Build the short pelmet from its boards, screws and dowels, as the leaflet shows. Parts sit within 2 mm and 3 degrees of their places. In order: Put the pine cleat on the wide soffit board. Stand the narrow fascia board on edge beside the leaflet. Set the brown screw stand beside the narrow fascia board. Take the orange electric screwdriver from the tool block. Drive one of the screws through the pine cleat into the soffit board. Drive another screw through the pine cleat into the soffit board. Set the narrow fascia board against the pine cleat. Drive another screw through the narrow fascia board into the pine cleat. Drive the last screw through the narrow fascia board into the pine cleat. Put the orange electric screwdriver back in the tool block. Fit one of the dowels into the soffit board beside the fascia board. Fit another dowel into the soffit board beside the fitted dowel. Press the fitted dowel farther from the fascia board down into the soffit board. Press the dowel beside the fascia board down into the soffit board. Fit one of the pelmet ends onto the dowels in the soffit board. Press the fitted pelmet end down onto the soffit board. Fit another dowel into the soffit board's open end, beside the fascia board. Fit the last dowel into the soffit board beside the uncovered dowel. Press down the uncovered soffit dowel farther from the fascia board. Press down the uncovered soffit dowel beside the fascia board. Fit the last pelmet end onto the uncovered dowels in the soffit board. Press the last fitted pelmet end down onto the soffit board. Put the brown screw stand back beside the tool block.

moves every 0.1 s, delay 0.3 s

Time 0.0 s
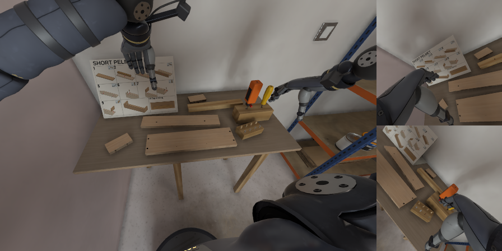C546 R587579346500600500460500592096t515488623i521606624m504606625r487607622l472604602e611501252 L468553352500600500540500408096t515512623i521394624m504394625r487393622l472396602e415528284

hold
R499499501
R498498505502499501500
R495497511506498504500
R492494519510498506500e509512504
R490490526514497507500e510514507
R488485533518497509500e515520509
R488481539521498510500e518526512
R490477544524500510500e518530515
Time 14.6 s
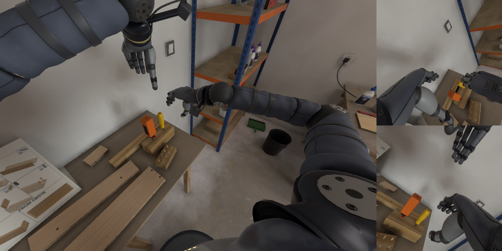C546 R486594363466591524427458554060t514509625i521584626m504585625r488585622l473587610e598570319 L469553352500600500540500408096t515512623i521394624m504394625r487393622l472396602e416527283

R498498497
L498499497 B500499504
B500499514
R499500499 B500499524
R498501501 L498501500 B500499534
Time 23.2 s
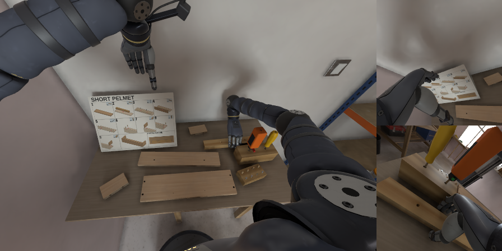C546 R564658368500600500510500401060t514509625i521584626m504584625r488585622l473587610e583581326 L468553352500600500540500408096t515512623i521394624m504394625r487393622l472396602e415528283

hold
Rt501507500i500493500m500492500r500492500l500493500
Rt501511500i500489500m500488500r500488500l500490500
Rt500511500i500489500m500488500r500488500l499490499
Rt500510500i500494500m500494500r500495500l499491499
Rt500499500i500497500r500494500l500496500
Rt501518496i500490498m500495498r500497499l500495500
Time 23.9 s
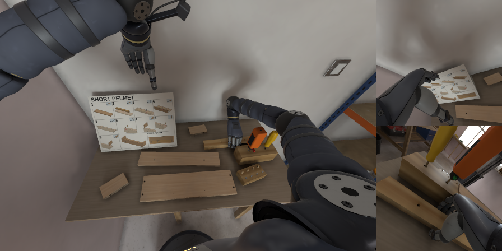C546 R564658368500600500511500401045t515516625i521576626m504576626r488577622l473579610e584581326 L468553352500600500540500408096t515512623i521394624m504394625r487393622l472396602e415528283

Rt503536487i499480494m500489496r500495499
Rt505548479i499475491m500487495r500493498
Rt504544482i499476492r500494499
Ri500474492m501485496l500497500
Rt503539485i500475493m501486496
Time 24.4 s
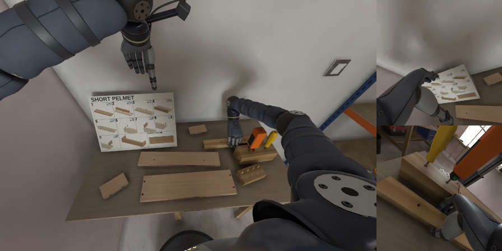C546 R564658368500600500511500401038t516520624i521573625m504573625r487573622l472570609e584581326 L468553352500600500540500408096t515512623i521394624m504394625r487393622l472396602e415528283

Rt501534488i500478494m501488497
Rt500529491i500481495m501490497r501495499
R500493500t499522494i500485497m501492498r501496499
R500482500t499520495i500487497r501497499
R500475500t498519496i500488498m500493499
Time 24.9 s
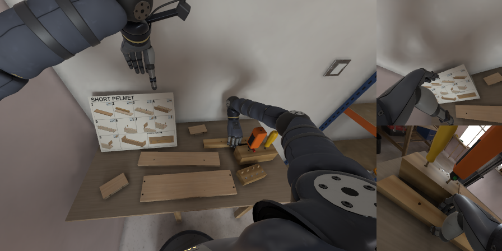C546 R564658368500600500511500401038t517520624i521573625m504573625r487572622l472568609e584581326 L468553352500600500540500408096t515512623i521394624m504394625r487393622l472396602e415528283

R500473499r500498499
R500480499t499524494i499486497m500493498
R500490500t501526494m500492498
hold
Rt501528493i500486497
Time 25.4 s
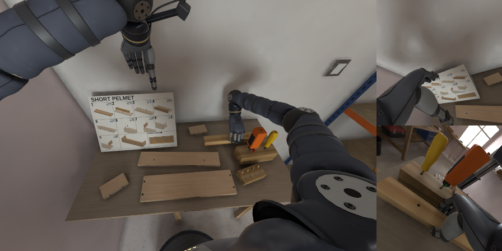C546 R564647368500600500511500401039t515518624i521572626m504572626r488573621l472567609e588577325 L468553352500600500540500408096t515512623i521394624m504394625r487393622l472396602e415528284

hold
R499493498t501527493
R497483497t501526493m500492497
R496470496
R494458494e511479499
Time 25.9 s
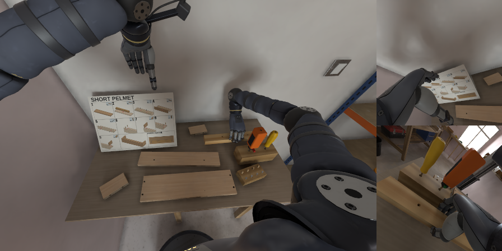C546 R564646368500600500511500401038t515519624i521572626m504573626r487573621l472567609e588576325 L468553352500600500540500408096t515512623i521394624m504394625r487393622l472396602e415528283

R494450493e512472499
R493448492e509468501
R493448492e507462501
R494447493e505457499 Le500500500
R493448492e503456497
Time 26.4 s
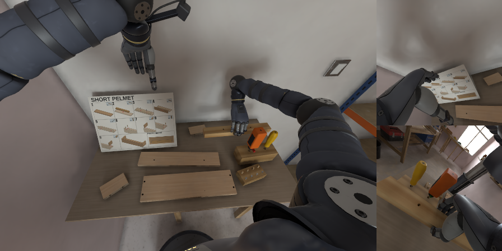C546 R561623365500600501511501401038t515519624i521572626m504573625r487573621l472567609e594564324 L468553352500600500540500408096t515512623i521394624m504394625r487393622l472396602e415528283

R490449490e501457496
R485452485500501500500e500463495
R479459478e501472494
R473470470e502484495
R468483465e501491497
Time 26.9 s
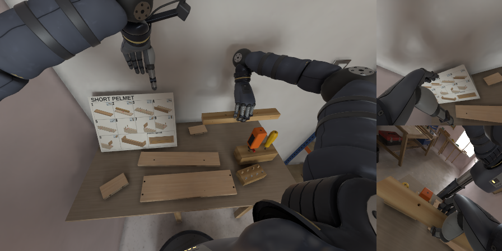C546 R555593358500600501510501400038t515519624i521572626m504573625r487573621l472567609e596541322 L468553352500600500540500408096t515512623i521394624m504394625r487393622l472396602e415528283

R465492462e499494499
R464497462e497495501
R464499462e493495504
R463500461500501501500e491495505
R463500461e487494507
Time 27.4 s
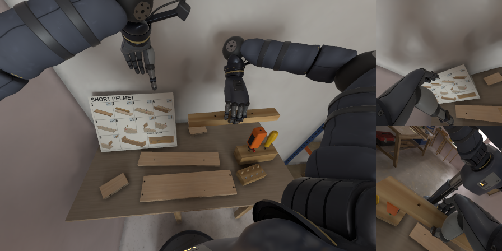C546 R539587340500600501510501400038t515519624i521572626m504573625r487573621l472567609e596536321 L468553352500600500540500408096t515512623i521394624m504394625r487393622l472396602e415528283

R463499461e482493509
R464503462e480497511
R465510463e477501513
R468521467e476501513
R474533473t502527493i499485496m501491497e476507513
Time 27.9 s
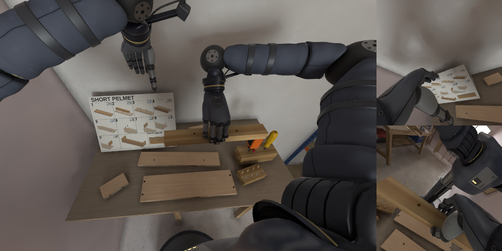C546 R519588319501600501509501400038t515519624i521572626m504573625r487573621l472567609e588532325 L468553352500600500540500408096t515512623i521394624m504394625r487393622l472396602e415528284

R480543480499501501500e479515513
R487549487e482519512
R491551492e484522511
R492552493e484524510
R493552493e483525508
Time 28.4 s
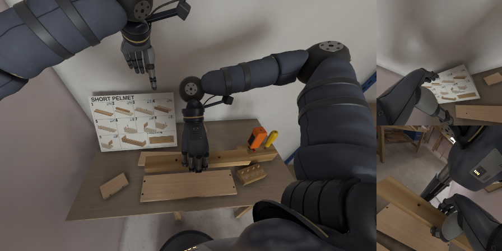C546 R507607305501600500508500400038t515519624i520572626m504572625r487573621l472567609e575537333 L468553352500600500540500408096t515512623i521394624m504394625r487393622l472396602e415528284

R493551493501500501500t501528492i500484496e483527507
R493549492e481528506
R493548493e482526505 Le500500501
R496542495e486523503
R498531498e491518501 Le500499500
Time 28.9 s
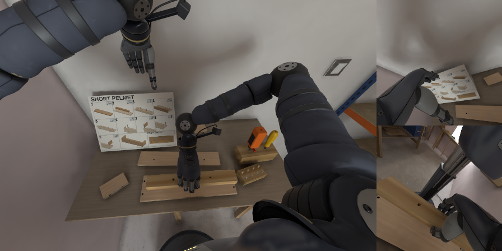C546 R503636301500600501508501400038t515519624i521572626m504572625r487573621l472567609e565551337 L468553352500600500540500408096t515512623i521394624m504394625r487393622l472396602e415527283

R500518499e496511500
R500506499
R500501499
Rt501527493r500498500
hold
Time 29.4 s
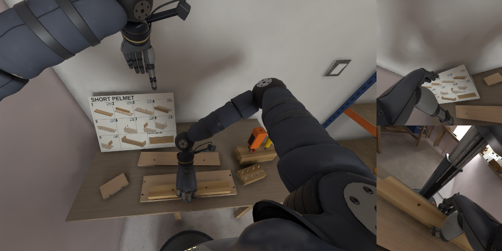C546 R501651300500600501508501400038t515519624i521572626m504572625r487573621l472567609e560560338 L468553352500600500540500408096t515512623i521394624m504394625r487393622l472396602e415528283

hold
R500503500t501526493i500485496r500497500
R499507500499500500500
R499508500
R499506500
R499503500
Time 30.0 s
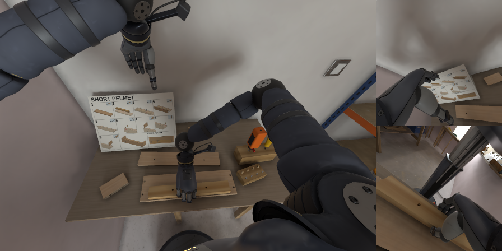C546 R501653300500600500508500400038t515519624i521572625m504572625r487573622l472567609e559561338 L468553352500600500540500409096t515512623i521394624m504394625r487393622l472396602e415528284

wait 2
R500500500t501520496i499489498m500494499
Rt500507499i500496499m500498499r500499500
Rt500499500i500501500m500501500r500501500l500501500
Rt500498500i500502500m500502500r500502500l500503500
Rt500497500i500503500m500503500r500504500l500504500
Rt500496500i500504500m500504500r500505500l500505500
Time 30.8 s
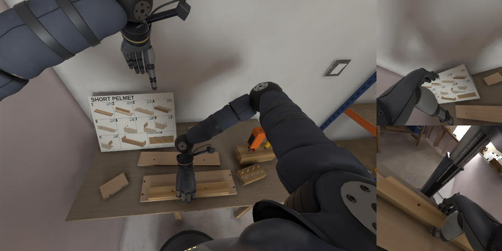C546 R501654300500600500508500400041t515518625i521573625m504573625r487573622l472567609e559563338 L468553352500600500540500408096t515512623i521394624m504394625r487393622l472396602e415528284

Rt500492500i500509500m500509500r500509500l500516500
Rt500494500
Rt500497500
hold
hold
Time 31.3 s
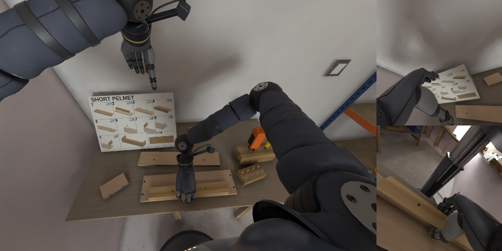C546 R501654300500600500508500400057t515510625i521582626m504582625r487582622l472583610e559563338 L468553352500600500540500408096t515512623i521394624m504394625r487393622l472396602e415528284

hold
R500489500 Lt500499500i500501500r500505500l500503502
R501478500500501500500 Lt500487503i500507502m500504500
R503471502500505500500e514481499 Lt500497501i500502501m500503500r500503500l500502501
R505469504500509500500e519478498 Lt500486503i500509502m500504500r500501500l500501501
R508473507500513500500 Lt500503499i500500499
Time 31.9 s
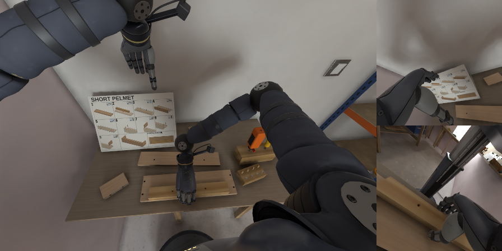C546 R501651300500600500508500400059t515510625i521583626m504583625r487584622l472586609e561560338 L468553352500600500540500408096t515511623i521395625m504394625r488396622l472397603e415528283

R511480509500516500500 Li500499500
R512483510500518500500 Li500496499
R512483510499519500500 L501502500
R511483511499519500500 L501510498500501500500t500501500
R511483510500518499500e529490486 L503521497500503500500
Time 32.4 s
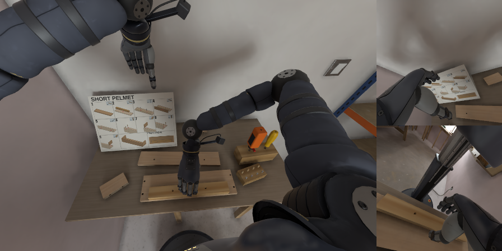C546 R505637304499600500485500401059t515510625i521583626m504584625r487584622l472586609e576551334 L468552352500600500540500408093t515506625i521398625m504398625r488398622l472399604e415528283

R511483510500518499500e529491484 L504533496500505500500
R511484510500518500500e529493482 L505543496500506500500
R511484510500519500500 L507548495500506500500
R511483511500519500500 L508548495500507500500
R512483510500518500500 L508549494500507500500e493525501
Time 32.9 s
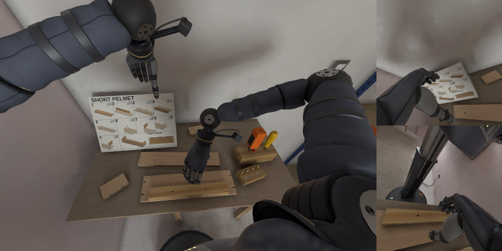C546 R511628310500600500451500413059t515510625i521583626m504584625r487584622l472586609e593548325 L470565351500600500535500406094t515508624i521399625m504398625r488398622l472399604e412536284

R512483510500518500500e526506477 L507549494500507500500e494525500
R511483510500518499500 L507549494500507500500e495527500
R511484510500518499500 L507550494500507500500e496527500
R511484510500518500500 L507550495500507500500e498525499
R512483510500519500500 L507549495500506500500e500526499
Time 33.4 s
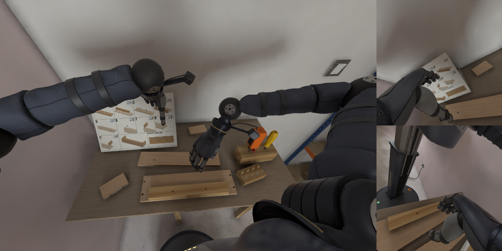C546 R518619316499600500423499436059t515510625i521583626m504584625r487584622l472586609e608549313 L474592348500600500523500403094t515508624i521399625m504398625r488398622l472399604e408551285

R512482510500519500500 L507548494500506500500e500527498
R511483510500518500500 L508549494500507499500e500527497
R511483510500518500500 L507549494500507499500e502526497
R511483510500518499500 L506549495501506500500e504526497
R511483511500518499500 L506548495501506500500e506526497
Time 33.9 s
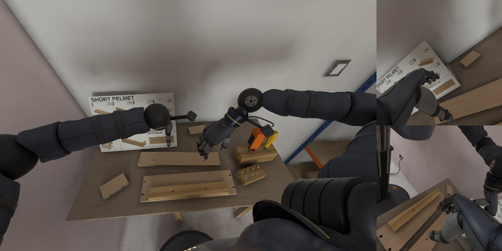C546 R524609321499600500406499467059t515510625i521583626m504584625r487584622l472586609e618552299 L478620345500600500510500400094t515508624i521399625m504398625r488398622l472399604e408565284

R511484510500518500500 L505544496500505500500
R511483510500518500500 L503535498
R511483510500519500500 L501524499
R511483510500519500500 L500512499
R511483510500518499500
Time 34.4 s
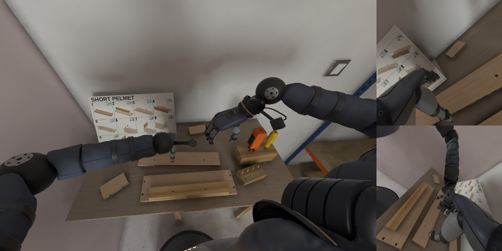C546 R531600327500600500400500502059t515510625i521583626m504584625r487584622l472586609e624557289 L481645343500600500499500400094t515508624i521399625m504398625r488398622l472399604e411579282

R511483510500518499500 L500500500
R511483510500518500500
R511484510500518500500
R510485509500517500500
R508488507500513500500
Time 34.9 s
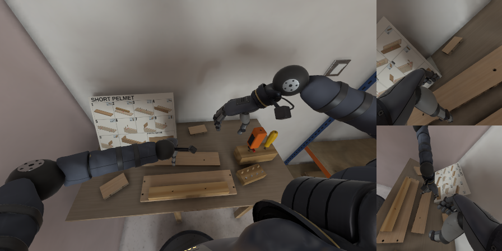C546 R537590333500600500407500537059t515510625i521583626m504584625r487584622l472586609e626559284 L482650342500600500499500400094t515508624i521399625m504398625r488398622l472399604e411581282

R505491505500509500500
R503495503
R501499501501501499500
hold
R499500499500500500500
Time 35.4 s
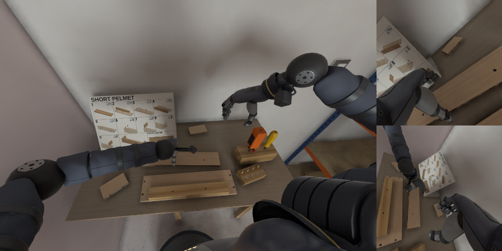C546 R541583337499600500419500559059t515510625i521583626m504584625r487584622l472586609e626560283 L482650342500600500499500400094t515508624i521399625m504398625r488398622l472399604e411581282

hold
L499501500
L499508500
L500515500
L500517500e504507499
L500517499e503506499
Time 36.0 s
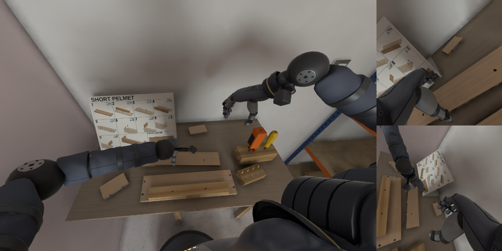C546 R541583337500600500419500559059t515510625i521583626m504584625r487584622l472586609e626560283 L481651343500600500499500400094t515508624i521399625m504398625r488398622l472399604e411582282

L500515499
L500512500
L500506500
L500502499
hold
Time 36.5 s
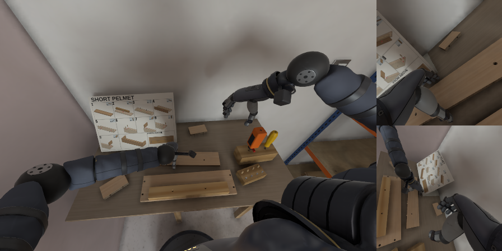C546 R541583337500600500419500559059t515510625i521583626m504584625r487584622l472586609e626560283 L481659342500600500499500400094t515508624i521399625m504398625r488398622l472399604e413586281

hold
Lt500496500i500505500m500504500r500504500l500501501
Lt500488500i500513500m500512500r500512500l501507503
Lt500488500m500512500r500512500l501508504
Lt500489500i500511500m500512500r500512500l500511504
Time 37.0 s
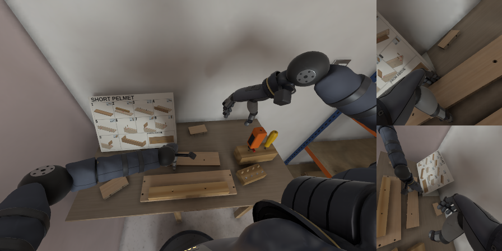C546 R541583337500600500419500559059t515510625i521583626m504584625r487584622l472586609e626560283 L481660342500600500499500400092t515507624i521400625m504399625r488399622l472399604e413586281

Lt500497500i500498500m500512500r500512500l500512502
Lt500480500i500509501m500503500r500502500l500504501
Lt502458494i500519499m500507499r500503500
Lt503441485i499529496m500510498r500505500
Lt503444486i499528497m500513498
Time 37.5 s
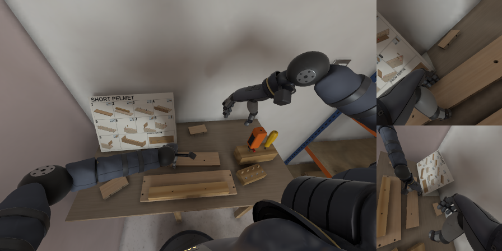C546 R541583337500600500419500559059t515510625i521583626m504584625r487584622l472586609e626560283 L481660342500600500499500400074t516500624i521410626m504412626r487413622l473416610e413586281

Lt503446485i499531496m501516498l500502500
hold
hold
Lr501508500
L500498500
L500488500
